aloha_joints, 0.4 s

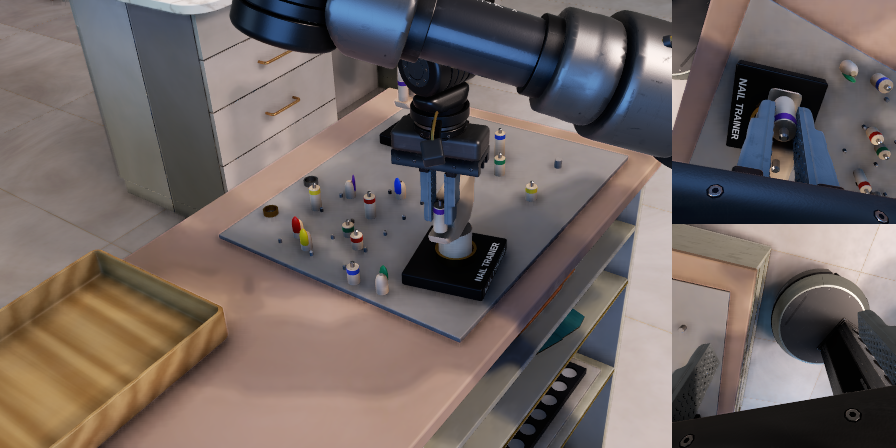R joints 132 34 -110 131 -70 29 -131, 400 -220 260, 0 0 -100, -68 -73 0, 110. L joints 126 54 -127 141 -70 7 117, 359 342 143, 0 1 -100, 82 57 1, 16. Torso joints 741. Camera -331 851 708, 74 -38 -56, -51 -86 -8
[2.191, 0.936, -2.211, 2.469, -1.229, 0.126, 2.043, 0.14, 2.309, 0.597, -1.924, 2.293, -1.228, 0.504, -2.289, 1.00, 0.741]

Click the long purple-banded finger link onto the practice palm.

[2.166, 0.938, -2.216, 2.458, -1.224, 0.102, 2.030, 0.00, 2.308, 0.595, -1.924, 2.290, -1.228, 0.504, -2.291, 1.00, 0.741]
